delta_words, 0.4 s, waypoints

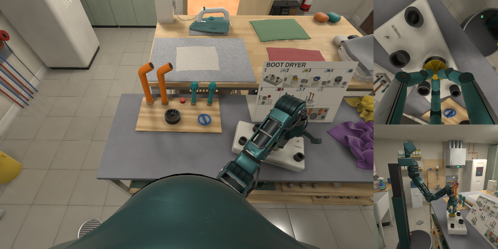R 366 611 322, 0 100 0, -97 0 -23, 9, tips 0 -14 150, 11 6 150, -10 6 150. Base. Camera 1535, 0 84 55, 100 0 0

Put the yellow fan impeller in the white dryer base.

R right 1 down 22 near 1 close 9t500508496i490493494m511492493 B500500500
